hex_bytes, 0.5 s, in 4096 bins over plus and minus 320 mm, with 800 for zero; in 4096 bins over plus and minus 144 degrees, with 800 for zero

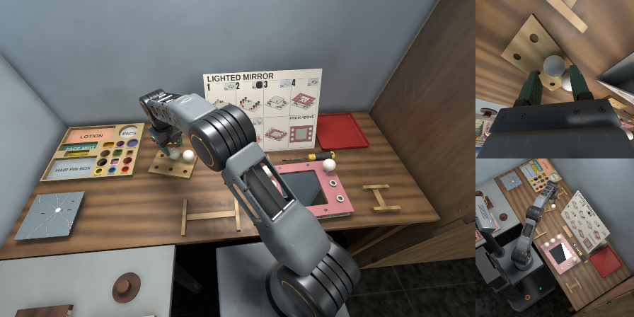R -240 591 503, 0 100 -1, 64 1 76, 49. Base. Head -7 53. Camera 1454, 0 80 60, 100 0 0

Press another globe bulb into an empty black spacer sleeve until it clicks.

8007FF81C8008008007A4800800800800800
